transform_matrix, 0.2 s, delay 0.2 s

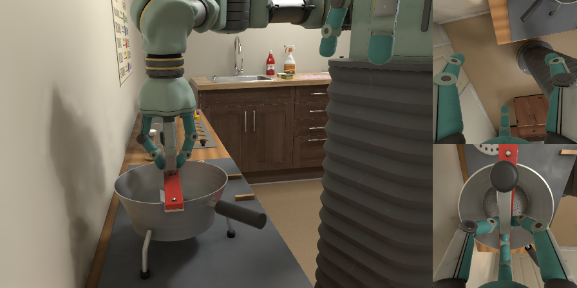R 624 -43 164, 0 -5 -100, -67 74 -4, 12, tips 0 -14 145, 13 7 144, -11 7 144. L 502 266 354, 0 0 -100, 0 -100 0, 142, tips 0 82 147, 71 -41 147, -71 -41 147. Base. Camera 824 493 362, -46 -84 -28, -88 48 -3
right matrix: -0.745 -0.667 -0.003 0.624 -0.665 0.745 -0.053 -0.043 0.037 -0.037 -0.999 0.164; gripper: 0.012; thumb: 0.000 -0.014 0.145; index: 0.013 0.007 0.144; middle: -0.011 0.007 0.144
left matrix: 1.000 0.000 0.001 0.502 0.000 -1.000 -0.001 0.266 0.001 0.001 -1.000 0.354; gripper: 0.142; thumb: 0.000 0.082 0.147; index: 0.071 -0.041 0.147; middle: -0.071 -0.041 0.147
base: 0.000 0.000 0.000

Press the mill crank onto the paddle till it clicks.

right matrix: -0.745 -0.667 -0.016 0.624 -0.666 0.744 -0.056 -0.044 0.049 -0.031 -0.998 0.154; gripper: 0.024; thumb: 0.000 0.013 0.127; index: -0.020 -0.012 0.116; middle: 0.020 -0.012 0.117
left matrix: 1.000 0.000 -0.001 0.504 0.000 -1.000 0.000 0.266 -0.001 0.000 -1.000 0.353
